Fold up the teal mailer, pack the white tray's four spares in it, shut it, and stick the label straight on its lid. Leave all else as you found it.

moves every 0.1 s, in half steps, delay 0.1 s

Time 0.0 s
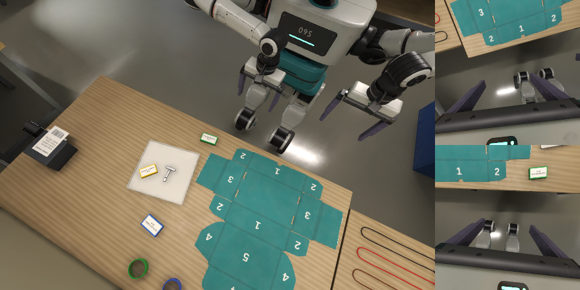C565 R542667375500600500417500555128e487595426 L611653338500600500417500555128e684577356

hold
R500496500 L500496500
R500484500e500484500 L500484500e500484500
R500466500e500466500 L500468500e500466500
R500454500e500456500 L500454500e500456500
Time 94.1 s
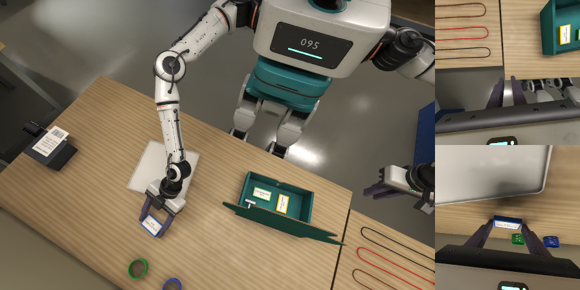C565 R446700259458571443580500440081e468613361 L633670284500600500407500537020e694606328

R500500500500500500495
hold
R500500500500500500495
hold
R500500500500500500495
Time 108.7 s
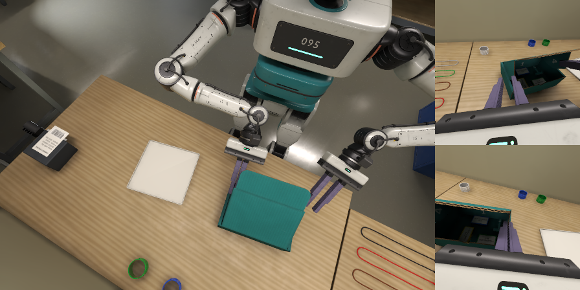C565 R517673285474558423405500532002e466625367 L578668273445558440419478554024e689614323

L506486500535510523500e515464516
L499490503537504518500
L498494505538502515503
L498494505538502515500
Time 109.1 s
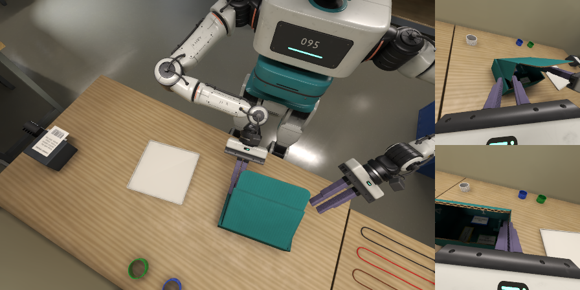C565 R517673285474558423405500532002e466625367 L581665273429559462430450551027e695606329

L496490506540504514500
L494486507541504516500e493514494
L495486509543504517500e493526494
L496484510556504521500e485524484
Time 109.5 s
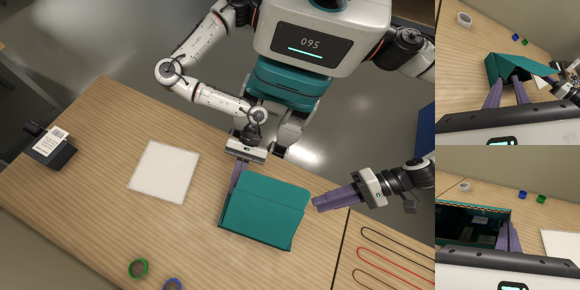C565 R517673285474558423405500532002e466625367 L580662274422559481438429534030e694606327

L493474509569504527505
L490468508575504531500
L491466506575504531507
L493466505572504530500e463544472
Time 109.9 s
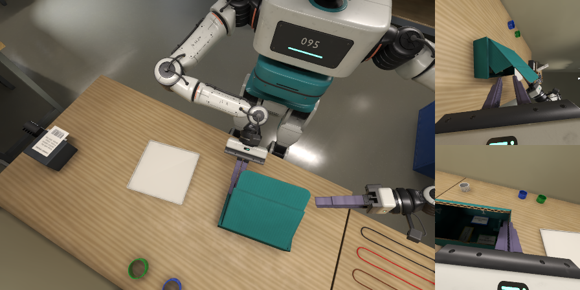C565 R517673285474558423405500532002e466625367 L579657276412546510454411496031e689612323

L494464502572504530503e463562482
L496466501574504529500e462572491
L498468501569504527500e462572498
L500480500543502517500e477548501
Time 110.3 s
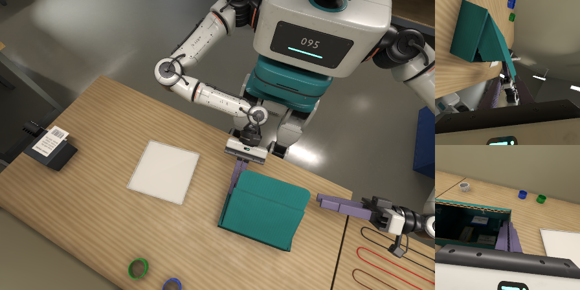C565 R517673285474558423405500532002e466625367 L578649276405513530473419448040e681624318

hold
hold
L497500499
hold
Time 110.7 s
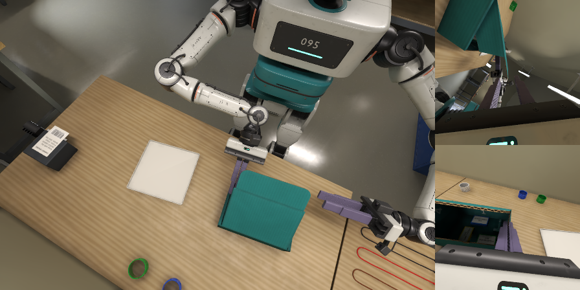C565 R517673285474558423405500532002e466625367 L578647276405500532478428434040e678630318

hold
L469502508500500500497e489516500
L438502518e478532500
L436500519e477534501
R498502501500500500522 L452500515497500499500e481526501
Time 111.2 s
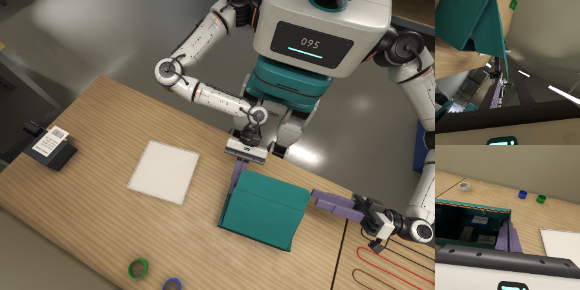C565 R517673285474558423405500532002e466625367 L571647278405500532478428434040e675633318

L473500508497500499494e491514504
L493500503500500500500
L500500500500500500494
L500502500500500500500
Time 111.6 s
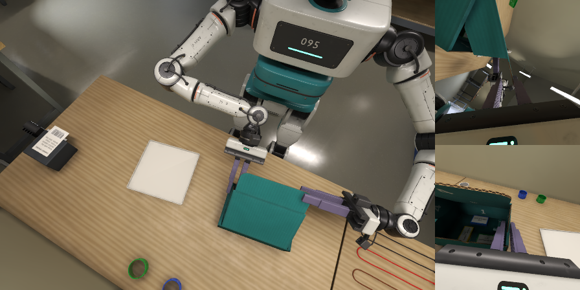C565 R517673285474558423405500532024e466625367 L564647280405500532478428435031e673637318

L500502500500500500494
hold
L500500500500500500494
hold
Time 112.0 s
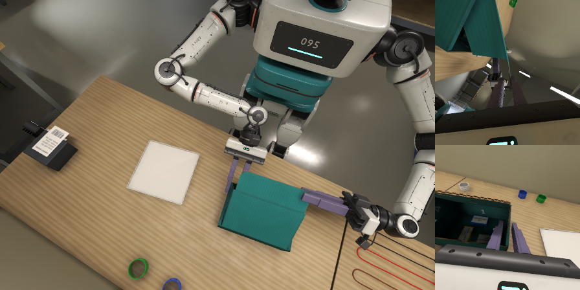C565 R517673285474558423405500532024e466625367 L564647280405500532478428435020e673637318

L500500500500500500495
hold
L500502500500500500497
hold
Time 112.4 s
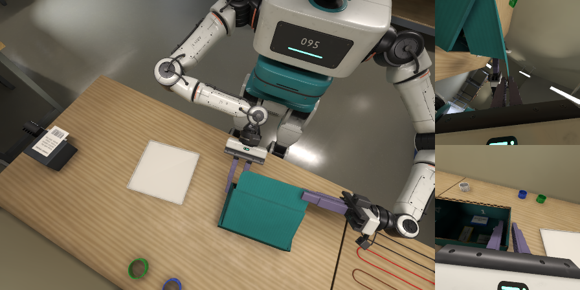C565 R517673285474558423405500532024e466625367 L564647280405500532478428435008e673637318

L500502500502500499497
hold
hold
R501498504 L500502500500500500504
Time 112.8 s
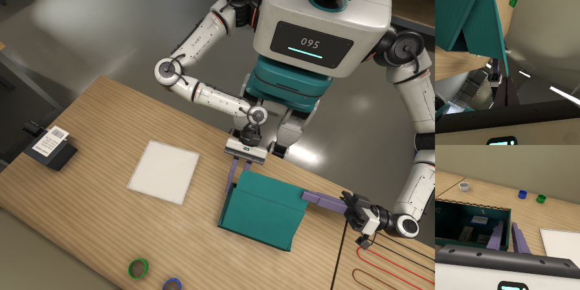C565 R517673285474558423405500532024e466625367 L564647280405500532478428434002e673637318

R509482522
R510468541
R486468551
R462480551504500499500 L501504502500500500500
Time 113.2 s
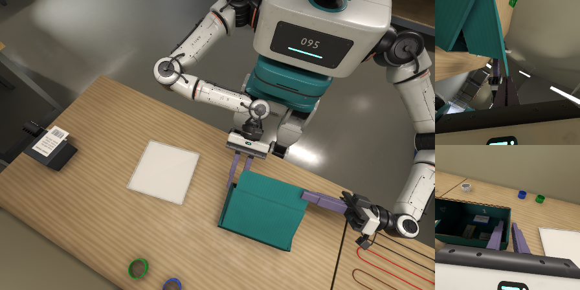C565 R518669290474558423405500532024e465624367 L564647280405500532478428435002e672637318

R466512550521500494500e463478536 L504516511490500502500
R484540547536500488500e478480521 L510532524479500506500e506530526
R497546540540500486500 L513558538466500511500e502554544
R496538534532500489500 L516580545455500516500e499566556
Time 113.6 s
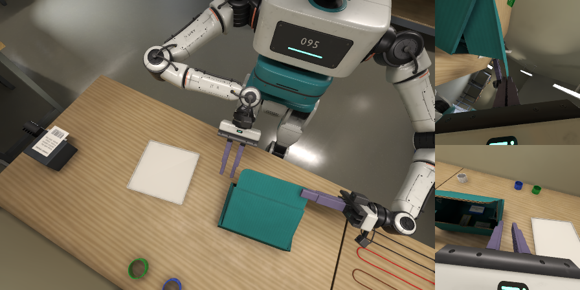C565 R512671301477570432405500532024e458620375 L565650283405500532480422441002e673640321

R499520520519500494500 L514594542449500518500e491562553
L513596533448500516500
R500502500 L509582522456500513500
L504558511470500510500
